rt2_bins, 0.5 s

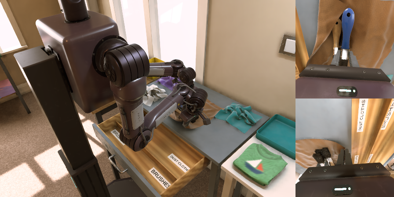R 392 -142 863, 0 33 -94, -100 0 0, 2. L 510 -40 842, 1 -1 -100, 100 0 1, 27. Base. Camera -178 -685 1613, 45 67 -59, 78 -61 -10

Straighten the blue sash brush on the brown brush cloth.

0 128 128 128 128 128 128 246 125 128 126 128 128 129 198 128 128 128
